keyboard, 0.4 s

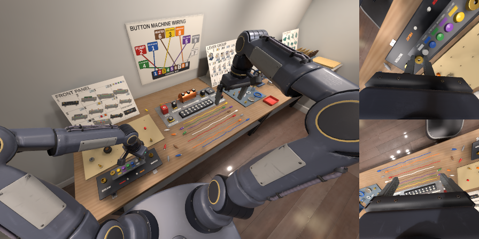R 222 349 423, 0 100 0, -95 0 -31, 110. L -211 626 270, 0 100 0, -92 0 39, 21. Base. Camera 704, 0 75 66, 100 0 0

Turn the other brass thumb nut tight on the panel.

L> e17 x20
